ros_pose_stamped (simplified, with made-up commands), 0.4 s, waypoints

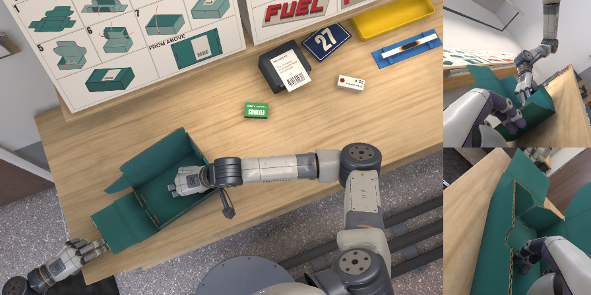R 455 -33 18, 17 -3 -98, 28 96 2, 58, tips 14 11 125, 25 89 126, 6 79 125, -10 40 66, -21 39 59. L 416 269 43, 8 -74 -67, -7 66 -75, 28, tips 15 -25 124, 24 -68 126, 6 -68 125, -10 -40 66, -21 -39 59. Base. Camera 220 -25 1332, 22 -11 -97, -48 -87 -1
right_pose: {position: {x: 0.4547, y: -0.0333, z: 0.0184}, orientation: {x: 0.144, y: 0.986, z: -0.004, w: 0.089}}
right_gripper: {position: 0.0582}
right_thumb: {thumb_x: 0.0139, thumb_y: 0.0108, thumb_z: 0.1247}
right_index: {index_x: 0.0248, index_y: 0.0892, index_z: 0.1256}
right_middle: {middle_x: 0.0059, middle_y: 0.0788, middle_z: 0.1254}
right_ring: {ring_x: -0.0097, ring_y: 0.0404, ring_z: 0.0661}
right_little: {little_x: -0.0209, little_y: 0.0387, little_z: 0.0591}
left_pose: {position: {x: 0.4161, y: 0.2689, z: 0.0430}, orientation: {x: -0.047, y: 0.911, z: -0.408, w: 0.022}}
left_gripper: {position: 0.0280}
left_thumb: {thumb_x: 0.0147, thumb_y: -0.0253, thumb_z: 0.1241}
left_index: {index_x: 0.0237, index_y: -0.0685, index_z: 0.1259}
left_middle: {middle_x: 0.0063, middle_y: -0.0682, middle_z: 0.1254}
left_ring: {ring_x: -0.0098, ring_y: -0.0402, ring_z: 0.0658}
left_little: {little_x: -0.0213, little_y: -0.0392, little_z: 0.0595}
base: {forward: 0.0000, left: 0.0000, turn_left: 0.000}

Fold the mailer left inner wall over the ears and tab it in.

right_pose: {position: {x: 0.4548, y: -0.0378, z: 0.0011}, orientation: {x: 0.144, y: 0.986, z: -0.013, w: 0.085}}
right_gripper: {position: 0.0443}
right_thumb: {thumb_x: 0.0176, thumb_y: 0.0122, thumb_z: 0.1244}
right_index: {index_x: 0.0249, index_y: 0.0826, index_z: 0.1257}
right_middle: {middle_x: 0.0058, middle_y: 0.0790, middle_z: 0.1254}
right_ring: {ring_x: -0.0099, ring_y: 0.0406, ring_z: 0.0659}
right_little: {little_x: -0.0207, little_y: 0.0387, little_z: 0.0591}
left_pose: {position: {x: 0.4229, y: 0.2244, z: 0.0665}, orientation: {x: -0.047, y: 0.912, z: -0.408, w: 0.020}}
left_gripper: {position: 0.0279}
left_thumb: {thumb_x: 0.0148, thumb_y: -0.0251, thumb_z: 0.1248}
left_index: {index_x: 0.0237, index_y: -0.0684, index_z: 0.1259}
left_middle: {middle_x: 0.0063, middle_y: -0.0694, middle_z: 0.1255}
left_ring: {ring_x: -0.0098, ring_y: -0.0403, ring_z: 0.0665}
left_little: {little_x: -0.0206, little_y: -0.0392, little_z: 0.0596}
base: {forward: 0.0000, left: 0.0001, turn_left: 0.000}
